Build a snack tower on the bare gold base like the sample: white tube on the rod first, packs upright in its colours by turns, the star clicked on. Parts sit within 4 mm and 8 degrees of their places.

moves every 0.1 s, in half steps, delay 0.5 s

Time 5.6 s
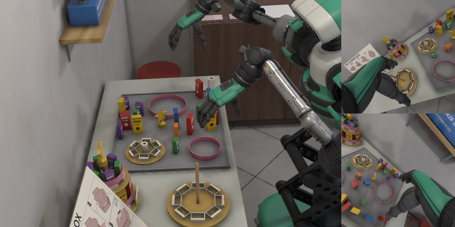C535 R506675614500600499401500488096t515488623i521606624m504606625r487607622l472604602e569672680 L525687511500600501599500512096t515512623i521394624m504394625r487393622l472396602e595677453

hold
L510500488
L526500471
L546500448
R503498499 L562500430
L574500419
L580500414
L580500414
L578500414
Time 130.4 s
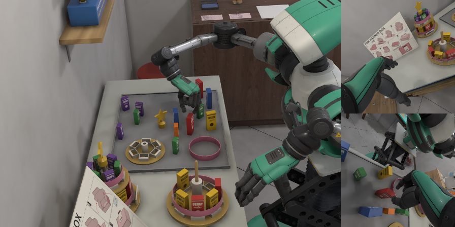C535 R503723577492598480594500466012t515528625i515566625m507544574r490540566l479539559e543683646 L543687434500600500599500514096t515512623i521394624m504394625r487393622l472396602e640677418

R500516500
R500508500
hold
R500500500
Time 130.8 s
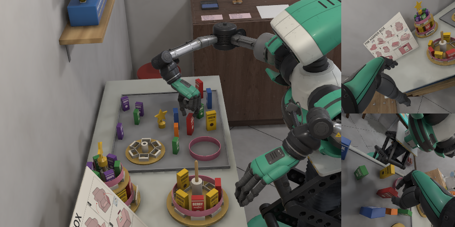C535 R503727577492598480594500466012t515528625i515566625m507544574r490540566l479539559e543684646 L543687434500600500599500514096t515512623i521394624m504394625r487393622l472396602e640677418

hold
hold
Rt503505500i501498500
Ri502495499
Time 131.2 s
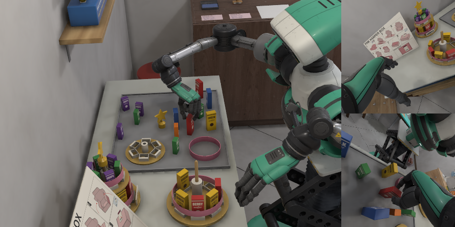C535 R503730577493598480594500466012t515528625i515566625m507544574r490540566l479539559e543686646 L543687434500600500599500514096t515512623i521394624m504394625r487393622l472396602e640677418

Rt503505500
Ri501495499
Rt501504500i501495499
Rt501505499
Ri501496499
Rt501504499
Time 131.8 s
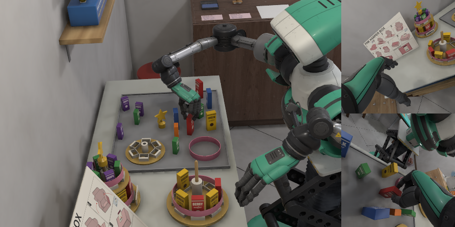C535 R503730577492598480594500466007t518532625i517563625m507544574r490540566l479539559e543686646 L543687434500600500599500514096t515512623i521394624m504394625r487393622l472396602e640677418

Rt501503499
hold
hold
R500474494500504500500
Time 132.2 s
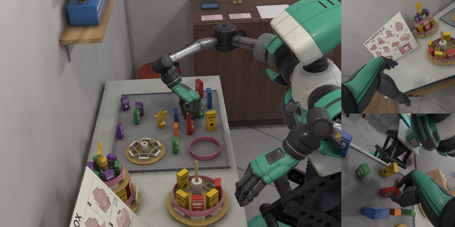C535 R503730577492598480594500466005t518532625i518562625m507544574r490540566l479539559e543686646 L543687434500600500599500514096t515512623i521394624m504394625r487393622l472396602e640677418

R500446479500510500500
R502432446500526500500e488474490
R505436413500542500500
R504448394500552500500
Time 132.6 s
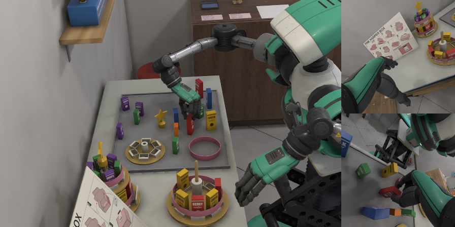C535 R503730577492598480594500466006t519532625i518562625m507544574r490540566l479539559e543686646 L543687434500600500599500514096t515512623i521394624m504394625r487393622l472396602e640677418

R504462388500556500500
R502472387500556500500e476478471
R502478389499556502500
R502486387499556502500
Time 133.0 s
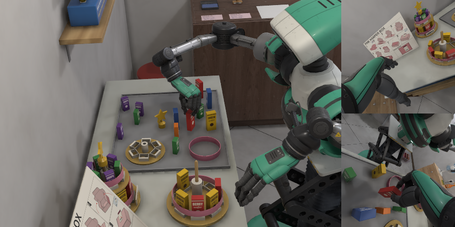C535 R503720569490598481589500454006t519532625i518562625m507544574r490540566l479539559e542683645 L543687434500600500599500514096t515512623i521394624m504394625r487393622l472396602e640677418

R502492387497556501500
R502496387497556501500e468470444
R502500387499556502500e467458431
R502510387499556502500e469458421
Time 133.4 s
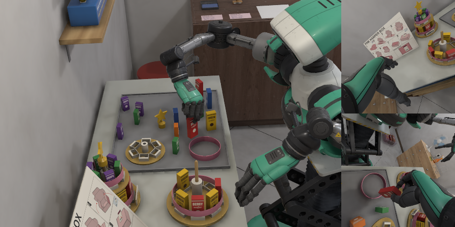C535 R504712547484598487565501424006t519532625i518562625m507544574r490540566l479539559e537679640 L543687434500600500599500514096t515512623i521394624m504394625r487393622l472396602e640677418

R502518394497552501500e474458416
R502530421497540501500
R501536452499526502500
R500528479
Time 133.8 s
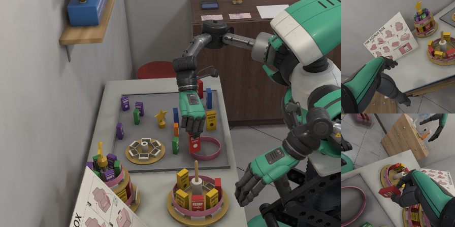C535 R504711524480598495530501405006t519532625i518562625m507544574r490540566l479539559e530674629 L543687434500600500599500514096t515512623i521394624m504394625r487393622l472396602e640677418

R500512494
hold
hold
R500502500499496502500
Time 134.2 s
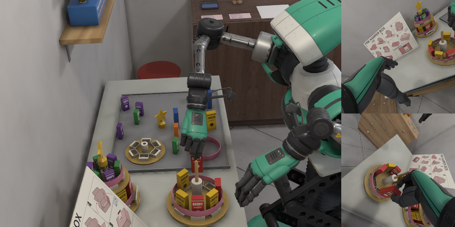C535 R505715505480598502498501400006t519532625i518562625m507544574r490540566l479539559e525666613 L543687434500600500599500514096t515512623i521394624m504394625r487393622l472396602e640677418

R500506500499494504500
R500514500
R500518500500498500500
R500520500
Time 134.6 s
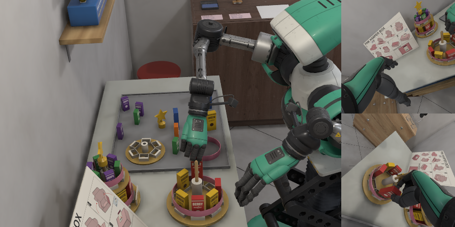C535 R505718503480598502495501400006t519532625i518562625m507544574r490540566l479539559e524666610 L543687434500600500599500514096t515512623i521394624m504394625r487393622l472396602e640677418

R500520500
R500518500
R500512500
R500506500
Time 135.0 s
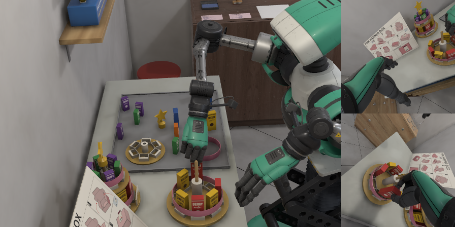C535 R505720503478598501497501400006t519532625i518562625m507544574r490540566l479539559e524667610 L543687434500600500599500514096t515512623i521394624m504394625r487393622l472396602e640677418

R502504501
R502504501
R499506502
R499510502
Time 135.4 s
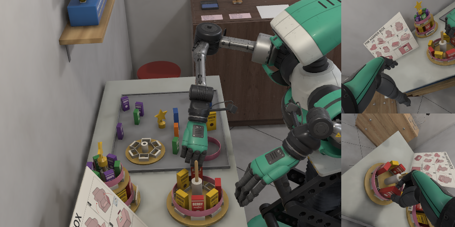C535 R504724503478598501498501400006t519532625i518562625m507544574r490540566l479539559e523669610 L543687434500600500599500514096t515512623i521394624m504394625r487393622l472396602e640677418

R500512500
R500514500
R500512500
R500508500
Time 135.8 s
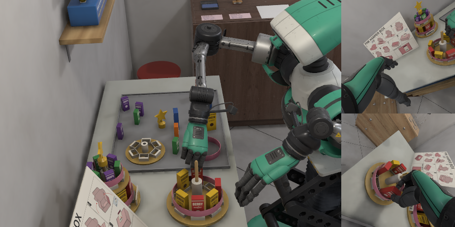C535 R505725503478598501498501400006t519532625i518562625m507544574r490540566l479539559e523670610 L543687434500600500599500514096t515512623i521394624m504394625r487393622l472396602e640677418

hold
hold
hold
Rt499501500i500498500
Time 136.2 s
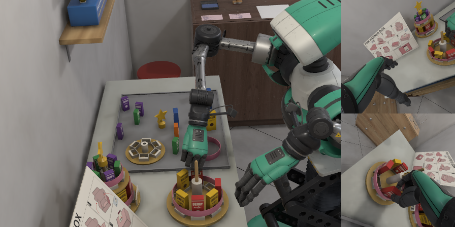C535 R504728503478598501498501400006t519532625i518562625m507544574r490540566l479539559e523671610 L543687434500600500599500514096t515512623i521394624m504394625r487393622l472396602e640677418

Rt500501500i500499500
Rt500499500i500501500
Rt500498500i500502500
Rt500497500i500503500
hold
Rt499496500i499502500
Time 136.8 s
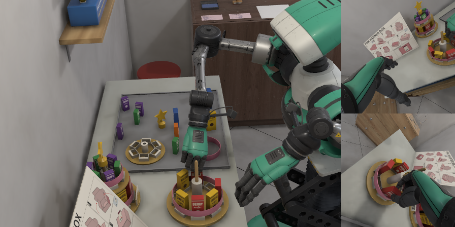C535 R504729503478598501498501400006t519532625i518562625m507544574r490540566l479539559e523671610 L543687434500600500599500514096t515512623i521394624m504394625r487393622l472396602e640677418

Rt498498499i498501500
R502498501t497499499
Ri498500500
R500496500t498500500
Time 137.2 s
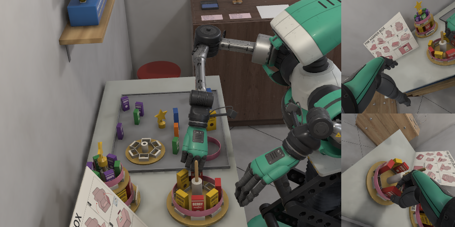C535 R504729503478598501498501400010t519529625i518564625m507544574r490540566l479539559e523671610 L543687434500600500599500514096t515512623i521394624m504394625r487393622l472396602e640677418

R499496502i499500500
R500480500
R500456500e504474499
R503440518501504498500
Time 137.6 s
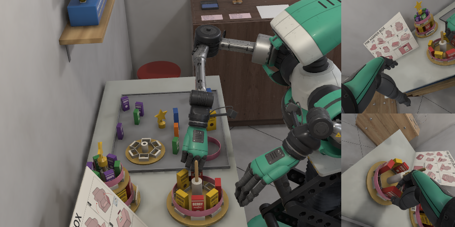C535 R504729503478598501498501400013t517527624i516566625m507544574r490540566l479539559e523671610 L543687434500600500599500514096t515512623i521394624m504394625r487393622l472396602e640677418

R504440552499512496500
R507452588500520494500
R507464616499526489500
R509478629498530487500e560500609
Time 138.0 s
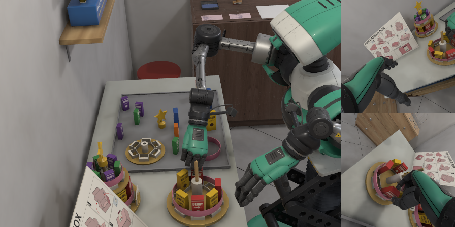C535 R504726503478598501498501400013t515527625i515566625m507544574r490540566l479539559e523671610 L543687434500600500599500514096t515512623i521394624m504394625r487393622l472396602e640677418

R510486633498532487500e574508616
R511492636497532489500e586516607
R511494636497530489500
R511496636497530489500
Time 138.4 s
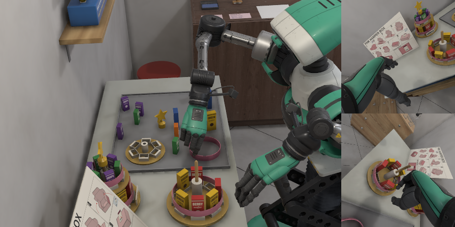C535 R506715516481598503488501401013t515527625i515566625m507544574r490540566l479539559e527666620 L543687434500600500599500514096t515512623i521394624m504394625r487393622l472396602e640677418

R511500636496532486500
R509502635495532488500
R509504637495532488500
R511506638495530488500
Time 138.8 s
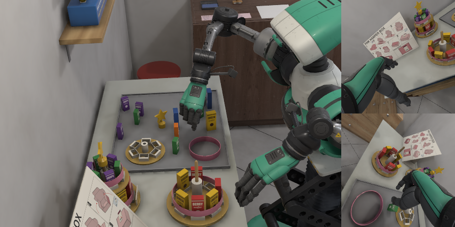C535 R507712544490599503466499406013t515527625i515566625m507544574r490540566l479539559e542667643 L543687434500600500599500514096t515512623i521394624m504394625r487393622l472396602e640677418

R511506636493530489500e622544524
R511508636492532491500e614544511
R511510638493532489500e602542501
R511512638492530491500e590536493 Le502494501
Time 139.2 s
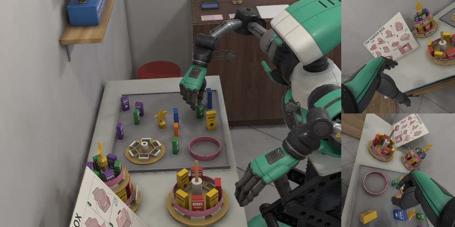C535 R510712572498600500446499416013t515527625i515566625m507544574r490540566l479539559e565676661 L543687434500600500599500514096t515512623i521394624m504394625r487393622l472396602e640677418

R511516638492530491500e579530489
R511520636492530493500e569522486
R512528632492530493500e555518486
R509530610494526494500e542514488
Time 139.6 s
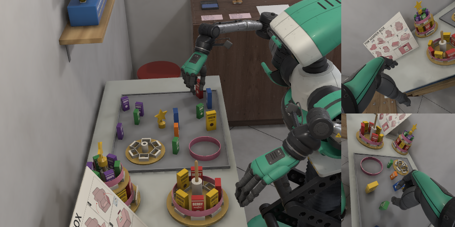C535 R512713600505600493429499430013t515527625i515566625m507544574r490540566l479539559e591685667 L543688434500600500599500514096t515512623i521394624m504394625r487393622l472396602e639678417

R505538575495518496500
R502530540499508497500
R501516517
hold
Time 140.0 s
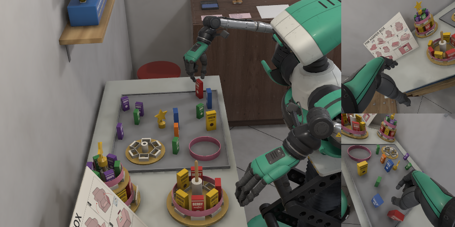C535 R514717628507599485415498447013t515527625i515566625m507544574r490540566l479539559e608691665 L543687434500600500599500514096t515512623i521394624m504394625r487393622l472396602e640677418

hold
hold
hold
R501506498
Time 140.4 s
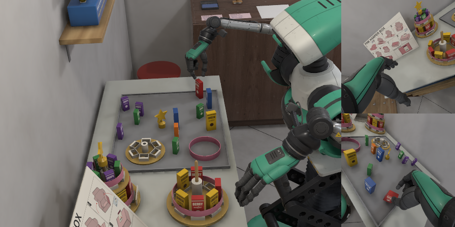C535 R515723642508598480410499457013t515527625i515566625m507544574r490540566l479539559e614693663 L543687434500600500599500514096t515512623i521394624m504394625r487393622l472396602e640677418

R501512498
R500518500
R498520499
R500522500
R500520500
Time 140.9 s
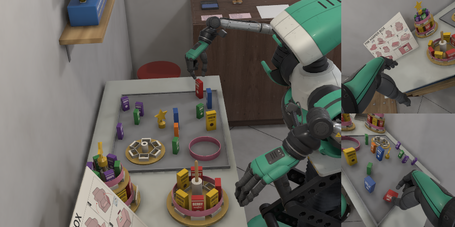C535 R515723642508598481410499456013t515527625i515566625m507544574r490540566l479539559e614693663 L543687434500600500599500514096t515512623i521394624m504394625r487393622l472396602e640677418

R500518500
R500514500
hold
hold
